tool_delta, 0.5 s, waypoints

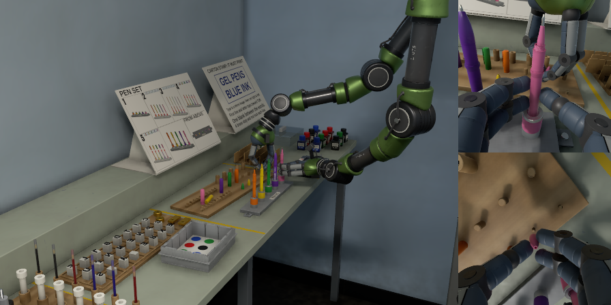R 118 635 1852, -1 100 1, 94 0 35, 2, tips 0 -10 145, 12 10 147, -12 7 146. L 191 620 1793, -88 17 44, 45 0 89, 7, tips 0 13 146, 12 -12 147, -12 -11 147. Base. Camera 1545, 0 30 95, 100 0 0

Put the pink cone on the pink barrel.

R499501427509577417499t500501500i500497498m500500500 L500500500500500500493t500498500i500502499m500503500 B500500500
